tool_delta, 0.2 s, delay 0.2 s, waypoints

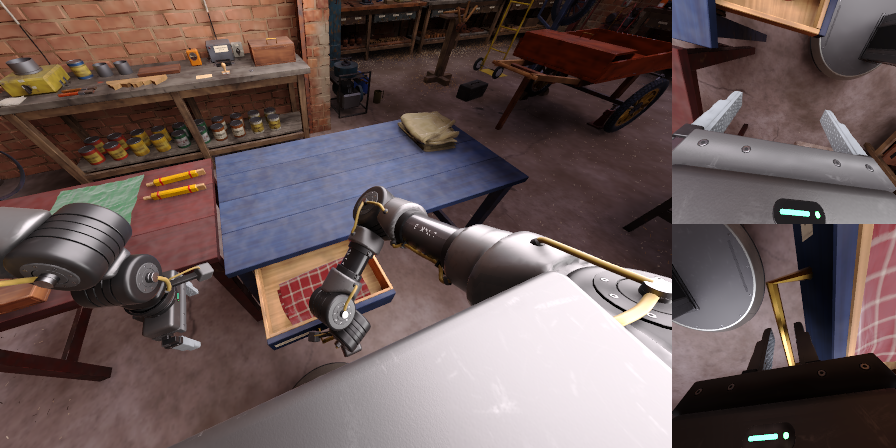R 18 754 170, -6 98 17, -38 -18 91, 28. L -317 513 150, -2 100 5, 37 5 -93, 110. Base. Camera 1457, 0 78 63, 100 0 0

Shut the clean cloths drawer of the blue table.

R500500499501500501472 L500500500500500500500 B500500500
